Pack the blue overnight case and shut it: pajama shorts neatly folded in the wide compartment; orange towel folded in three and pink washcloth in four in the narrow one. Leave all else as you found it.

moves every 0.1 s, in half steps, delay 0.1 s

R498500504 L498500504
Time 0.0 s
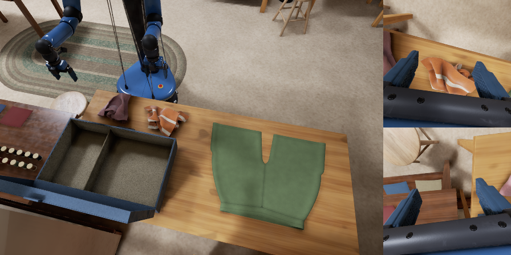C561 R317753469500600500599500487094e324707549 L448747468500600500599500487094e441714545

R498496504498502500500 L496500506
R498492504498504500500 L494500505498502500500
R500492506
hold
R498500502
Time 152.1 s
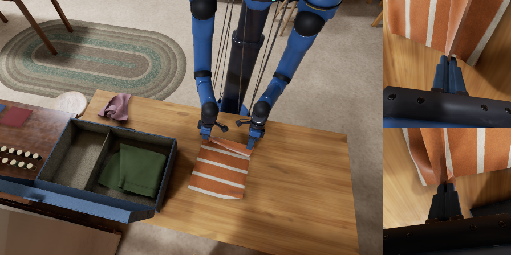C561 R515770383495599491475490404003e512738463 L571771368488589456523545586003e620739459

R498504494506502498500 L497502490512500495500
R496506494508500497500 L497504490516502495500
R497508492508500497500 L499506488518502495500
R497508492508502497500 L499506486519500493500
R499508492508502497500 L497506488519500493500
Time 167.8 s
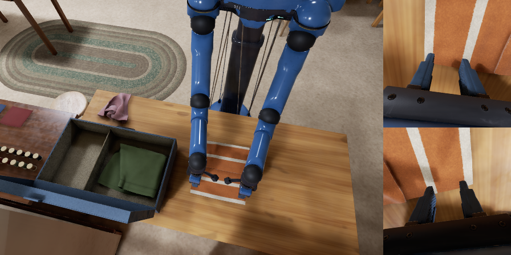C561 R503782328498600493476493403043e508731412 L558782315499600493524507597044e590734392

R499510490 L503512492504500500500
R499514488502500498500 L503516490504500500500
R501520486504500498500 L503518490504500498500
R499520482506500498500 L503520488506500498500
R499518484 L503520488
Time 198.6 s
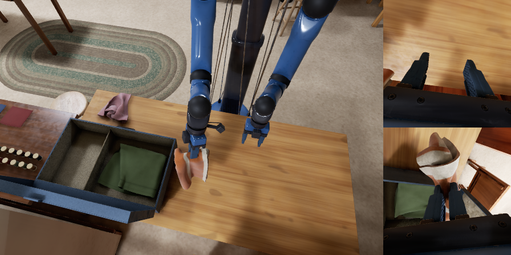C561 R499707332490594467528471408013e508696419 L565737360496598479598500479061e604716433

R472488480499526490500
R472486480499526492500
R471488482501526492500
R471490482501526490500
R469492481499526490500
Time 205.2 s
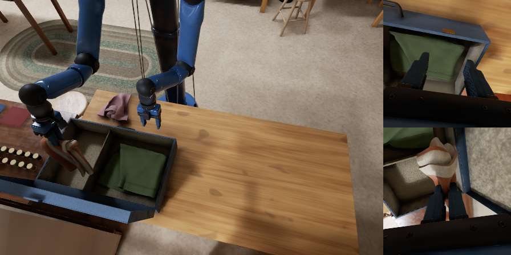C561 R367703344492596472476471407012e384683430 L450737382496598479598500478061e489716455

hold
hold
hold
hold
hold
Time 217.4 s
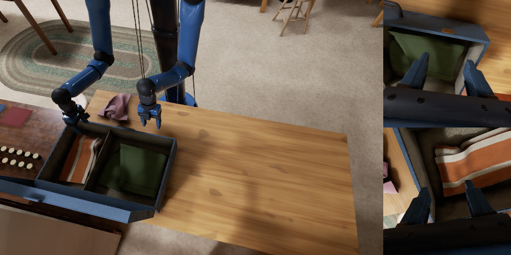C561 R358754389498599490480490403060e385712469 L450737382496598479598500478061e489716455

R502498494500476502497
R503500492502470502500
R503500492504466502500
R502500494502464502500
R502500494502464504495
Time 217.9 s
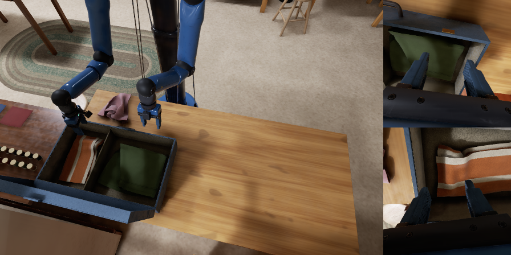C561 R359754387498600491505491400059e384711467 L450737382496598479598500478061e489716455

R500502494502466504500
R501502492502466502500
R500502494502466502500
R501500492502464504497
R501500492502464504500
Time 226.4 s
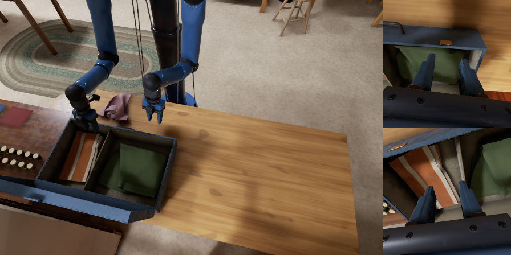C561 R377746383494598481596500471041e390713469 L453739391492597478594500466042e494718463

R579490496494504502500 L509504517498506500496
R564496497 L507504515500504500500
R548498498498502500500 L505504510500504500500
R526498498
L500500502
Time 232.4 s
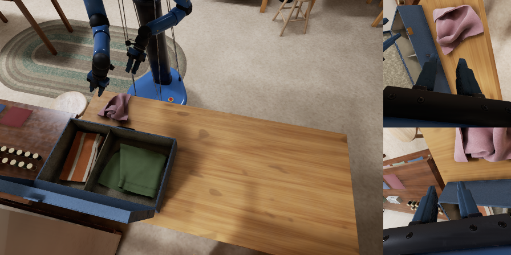C561 R370742435455589493585540466035e375697520 L409747475458565436554574540035e486712575

R511498485503500508500 L491506507496474524500
R511498487503500508500 L493506509498478522500
R507496489501502508500 L493504509498480520500
R507496493502502506500 L495506508497484514500
R504498498502500504500 L498504506497488510500
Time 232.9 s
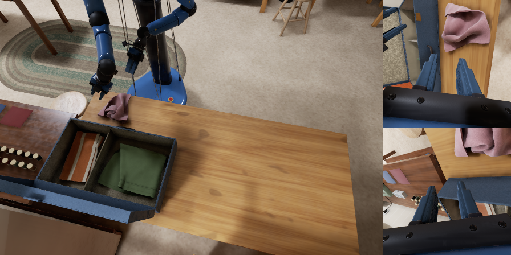C561 R372742430448585496581548466035e380689512 L407749476461555426528584547035e492711572

R502498502 L498504504500492506500
L500502504
hold
hold
hold
hold
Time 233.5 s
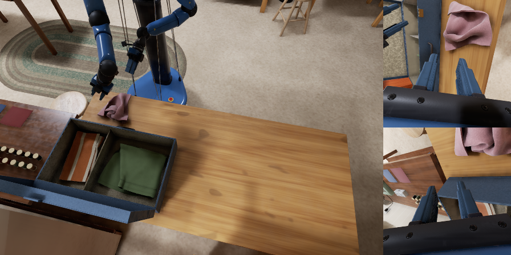C561 R373742430447585497580549466035e381687510 L407749476463553424523585548035e493711571

L498502506
R499500508 L497504508
hold
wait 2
R500502504 L500504504
R500512504e499492482 L500514504e486518499
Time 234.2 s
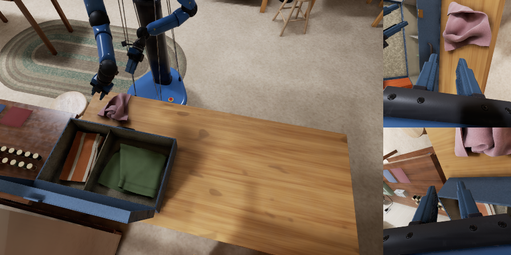C561 R373742430447585497580549466035e381687511 L406749477463553424523585548035e494711570

R500526504e499510484 L500528504e486534499
R500538506e499522484 L500540504e486546499
R500548504e499522484 L500550504e486546499
R500552504e501520482 L500554504e484546499
R500544504e499520484 L500546504e484546499
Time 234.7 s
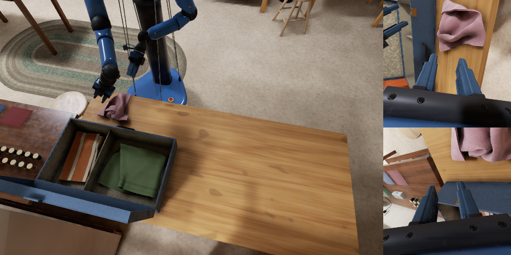C561 R373751430447585497580549466035e381694510 L406758477463553424523585548035e494719570

R500536504e499522484 L500540504e486546499
R500536506e499524484 L500540504e486546499
R500538506e499524484 L500542504e486546499
R500540504e499522484 L500542504e486546499
R500540504e499522484 L500542504e486546499
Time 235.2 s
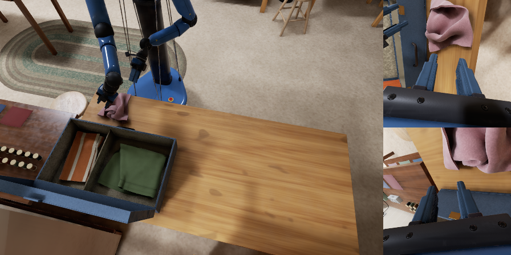C561 R373762430447585497580549466035e381705510 L407770477463553424523585548035e493730570

R500536504e499524486 L500540504e486546499
R500532506e499526486 L500534504e488546499
R500522506e499520486 L500524504e488540499
Re499502486 Le488522499
hold
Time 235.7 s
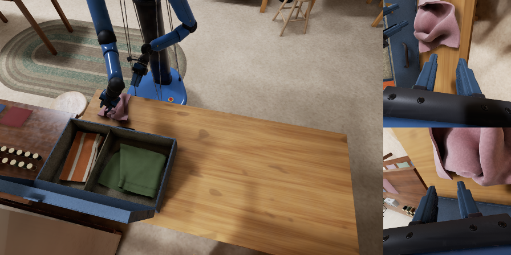C561 R373772430447585497580549466035e381716510 L407779477463553424523585548035e493741570

hold
hold
L498502504
hold
R498504504500500502500 L496504502502500500500
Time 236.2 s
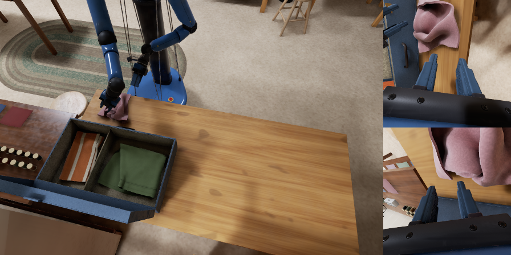C561 R373772430447585497580549466035e381717510 L406779477463553424523585548035e493741570

R496508504500498504497 L492506499502498498503
R496512506500498506500 L486508497504496498500
R494516505500498506500 L484512495506494496505
R492516505499496508500 L483514493506492496500
R490518505499496508500 L483514493508492497500
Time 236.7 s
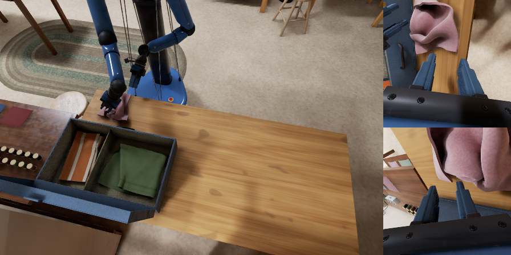C561 R372775430443582496578553467032e381716510 L404781475467557425523582552040e490743567

R488520505499496508500 L483514493508494497500
R486516505499496508500 L485516493508494497505
R486516505499496508500 L489516493508492497500
R485516507499498508500 L491518493506492496500
R485514507500498506500 L491518493504496498500
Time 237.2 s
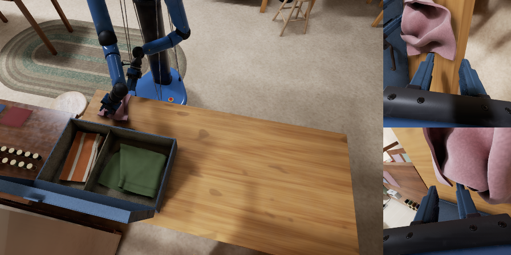C561 R368780430437577494575559470032e382716510 L399785472474563427521577560045e483746562

R483514507 L493518493
R481516509 L493518493
R481514509 L493520493
R481512507 L495518494
R481510507 L496516496
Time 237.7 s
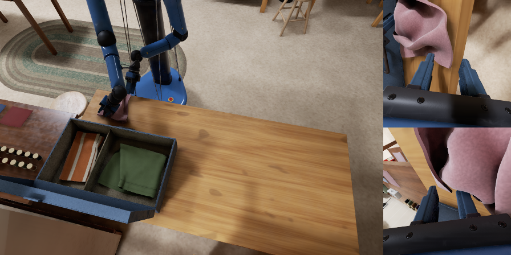C561 R364785430436576493574560471032e380715509 L397790469475564428521577561045e479747559

R485504507 L498512498
R489502509 L500510500
hold
hold
hold
L500508502
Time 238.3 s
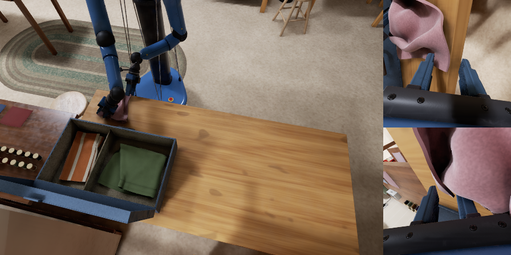C561 R361787430436576493574560471032e379715509 L397792468475564428521577561045e478747559

R497498508498502500491 L500514500
R495498510 L500516500
R495496510500500500482 L500514502
L502510504
L500506504
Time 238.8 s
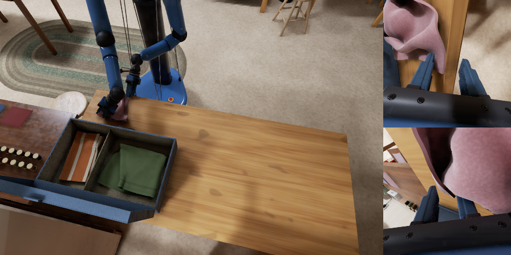C561 R361787430436576493574560470030e379716509 L397795468475564428521577561045e477747558

L500504502
hold
hold
R497498508500500500493
R497498508500500500493
R499496508498500500493
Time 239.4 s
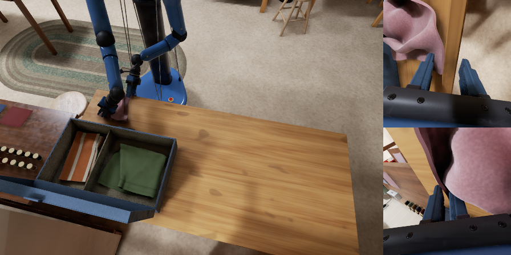C561 R361787430436576494574560470014e379715509 L397796468475564428521577561045e477747558

hold
hold
hold
hold
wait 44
L502502506
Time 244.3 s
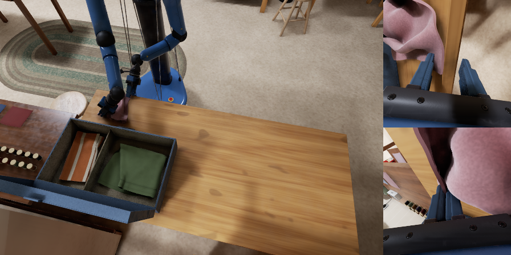C561 R361787430436576493574560469006e379716509 L397796468475564428521577561045e477747558

L503502510
L503502514
L503502516
L503502516
L503502514
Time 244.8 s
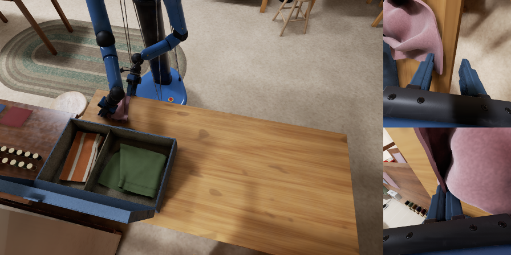C561 R361787430436576493574560469006e379716509 L398796471475564428521577561045e479747559

L503502514
L503502512
L501502508500500498500
hold
L500502502
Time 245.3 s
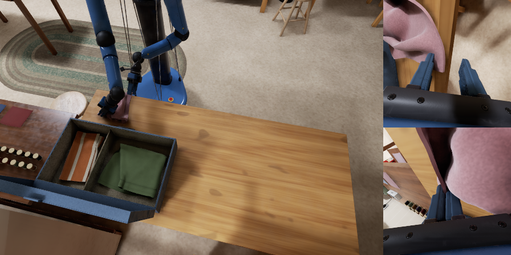C561 R361787430436576493574560469006e379716509 L398796473475564428521577561045e481747559

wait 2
L500498502
L500492500500500502487
L498486496
L498484494500500500475
L496484494
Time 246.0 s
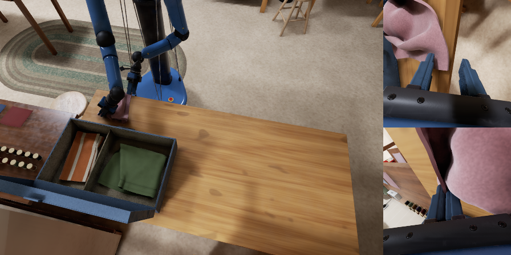C561 R361787430436576493574560469006e379716509 L398794472475564428521577561045e481747560

L496488496500500500467
L498492498
L500494498
hold
hold
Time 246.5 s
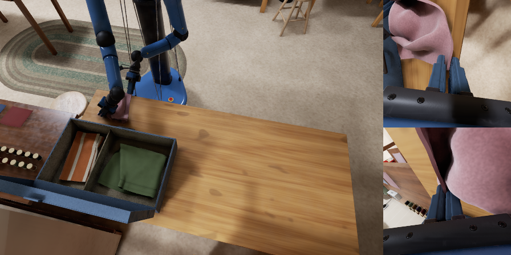C561 R361787430436576493574560469006e379716509 L398791471475564428521577561012e479747559

L500500502500500500489
hold
hold
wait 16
R497488508498502496500 L502494500498500500500
R495478510499506492500 L506484498
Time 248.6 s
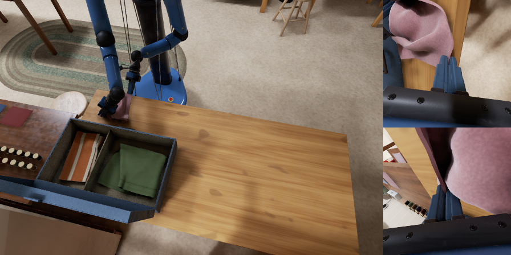C561 R361787430436576493574560469006e379716509 L398791470475565428521576561003e479747559

R493468511497510488500 L508476495498498502500
R493462513493514485500 L511470493
R493456513493518483500 L513464491496500500500
R493452513494520479495 L515460489494500500500
R493454515494520479500 L513462489
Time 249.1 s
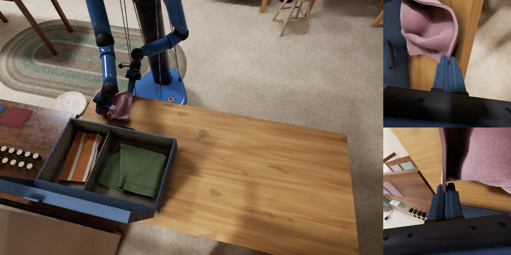C561 R359778432445584496577549459005e374722514 L400784468475563427520578560003e480747561

R495460516492520479500 L513464489496500502500
R495466514489520481500 L511464491
R495472514489518483500 L511470493498498500500
R497482510493510489500 L506482496498498500500
hold
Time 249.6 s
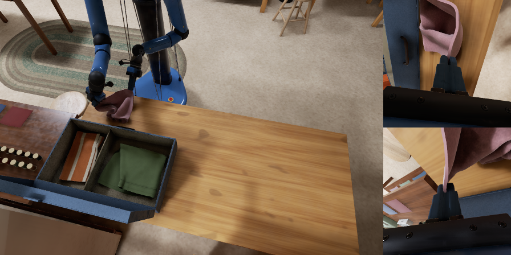C561 R358768435462592497576530442003e369726517 L404774465475561425520579558003e480746562

hold
L500502502
hold
hold
hold
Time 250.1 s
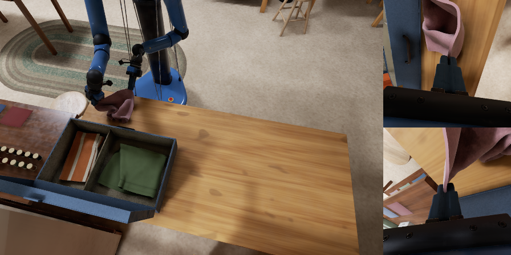C561 R358767435463593497575528441003e369726517 L404773465475561425519580557003e480746562

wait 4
R497488508493510491500 L504488498
R495478512487518483500 L509476493
R495474516488520481500 L509472491498498502500
R495476516488520481500 L509474493
R495478516486520481500 L509474493
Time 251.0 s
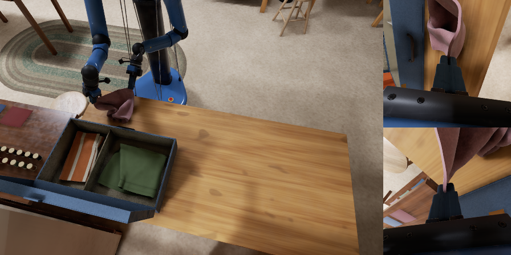C561 R357763437472596493571516432003e366728519 L405769463475560424519580557003e479747563

R495480516486520481500 L511476493498498500500
R497480516488520481500 L509476493496498500500
R497480516488520481500 L509476493
R497480516488520481500 L509476493
R497480516486520481500 L508476495498500502500
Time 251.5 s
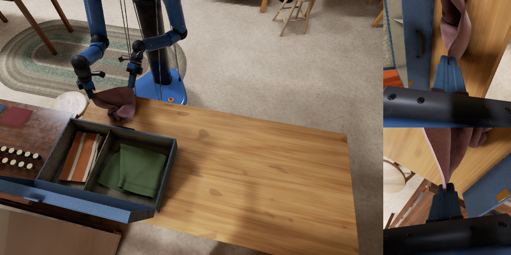C561 R356757440487598485558495419003e362732524 L408762460476559423518581556003e477747562

R499480516486518481500 L506476495
R501480516488518481500 L507476493498498500500
R501478516488520481500 L507476493498498500500
R501476516485520483500 L507474493
R503476516485520483500 L507472493498498502500
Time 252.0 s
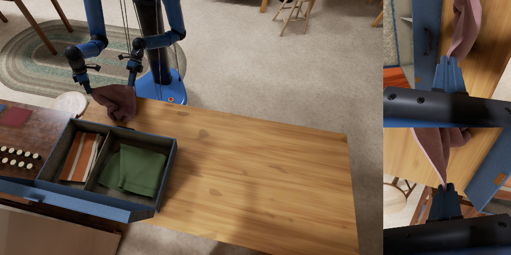C561 R355751444501596474539475411003e358736530 L410755458476558422517581555003e475747561

R505474516485520483500 L507470493
R505472516483518487500 L507468493496498500500
R505472516481518492500 L507468493
R503470516478518498500 L507468493
R503468516476518500500 L507466493498498502500
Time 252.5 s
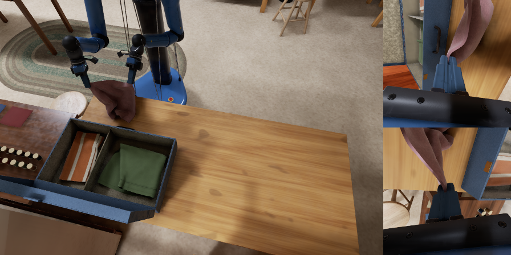C561 R356744448508591458519458411003e357740537 L411747455477556421517583554003e472748559

R505468518476520500500 L507464493
R504466520476520500500 L507464493496498502500
R504466520476518500500 L505462492
R504466520476518500500 L505460492
R504464522474518500500 L505460492498498500500
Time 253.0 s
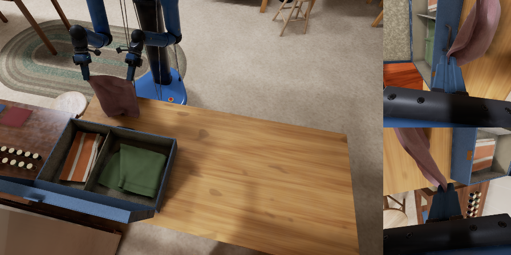C561 R357735452499579439504439421003e359744548 L413737452477555420515584553003e468748554

R506464523474518500500 L505460492
R508462525476518500500 L505460492496498502500
R508462525476518502500 L505460492
R508466523478518502500 L504462494
R506470521482516501500 L504466494
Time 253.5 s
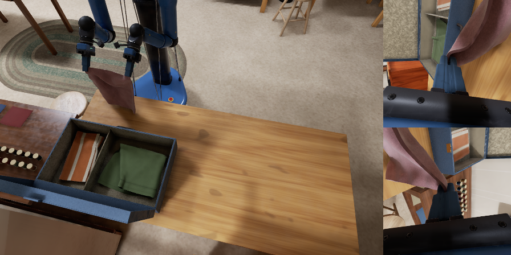C561 R358724458486563423492422438003e362747559 L414726450478553418514585551003e463749547

R505478516486510499500 L502474496498498500500
R505484512488506499500 L500482498
R503490508 L500490500
R502498504498502500500
R502500502
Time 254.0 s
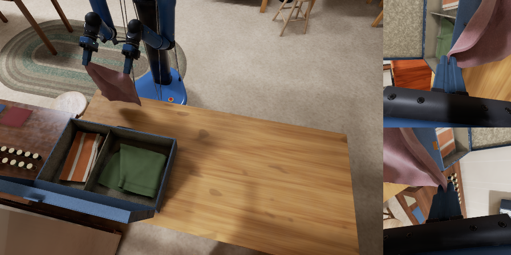C561 R359719462479553418486415449003e362748564 L415719448479553418513585551003e459748541

hold
hold
hold
hold
hold
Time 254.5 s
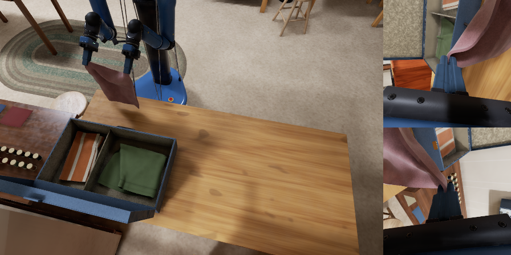C561 R359719462479553418486415449003e362748563 L415719448478553418513585551003e459748541

hold
hold
hold
hold
hold
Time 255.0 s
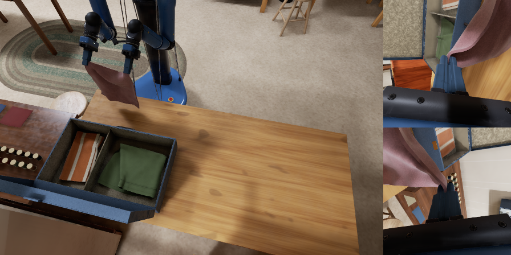C561 R359719462479553418486415449003e362748563 L415719448478553418513585551003e459748541

hold
hold
hold
hold
hold
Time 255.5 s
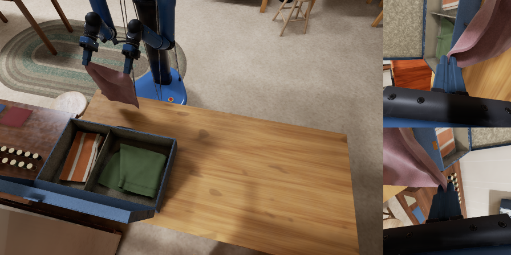C561 R359719462479553418486415449003e362748563 L415719448478553418513585551003e459748541

hold
hold
hold
hold
hold
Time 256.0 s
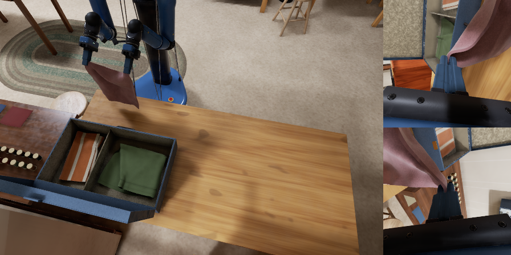C561 R359719462479553418486415449003e362748563 L415719448478553418513585551003e459748541

hold
hold
hold
hold
hold
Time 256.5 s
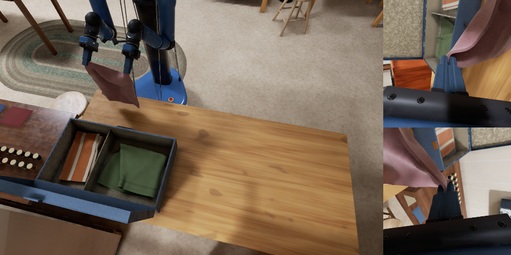C561 R359719462479553418486415449003e362748563 L415719448478553418513585551003e459748541

hold
hold
hold
hold
hold
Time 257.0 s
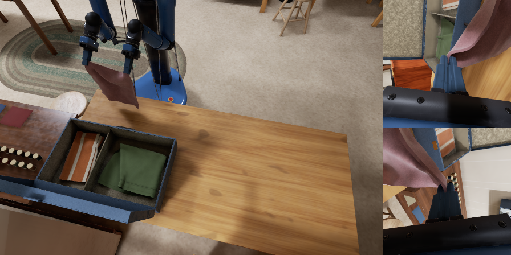C561 R359719462479553418486415449003e362748563 L415719448478553418513585551003e459748541

hold
hold
hold
hold
hold
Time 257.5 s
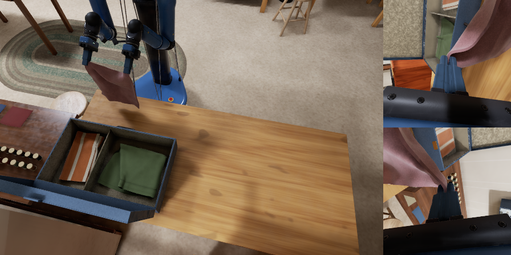C561 R359719462479553418486415449003e362748563 L415719448478553418513585551003e459748541

hold
hold
B499500500
B491501501
B477504502
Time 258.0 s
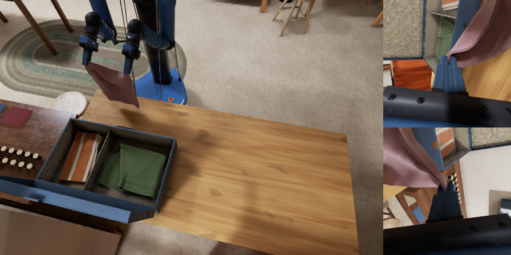C561 R359719462479553418486415448003e362748564 L415719448478553418513585551003e459748542

B462507502
B451508501
L495494518 B450508504
B460506505
B476504504
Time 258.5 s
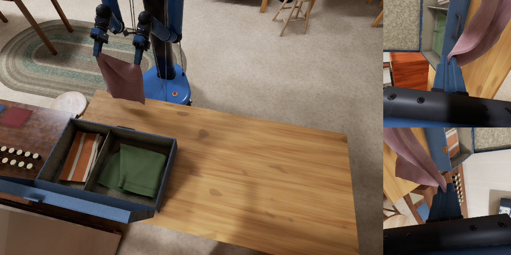C561 R372718480480553418487415449003e371748581 L427719467479552417512585551003e467748560

hold
hold
hold
hold
hold
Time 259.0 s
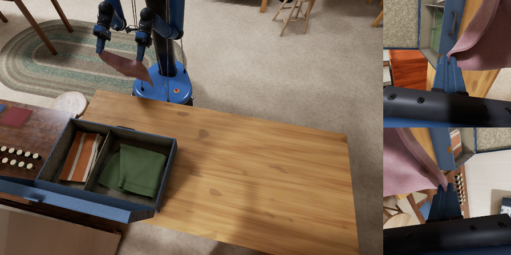C561 R373719483481554418487416448003e373748586 L428720470480553418512585552003e469748565

hold
hold
hold
hold
hold
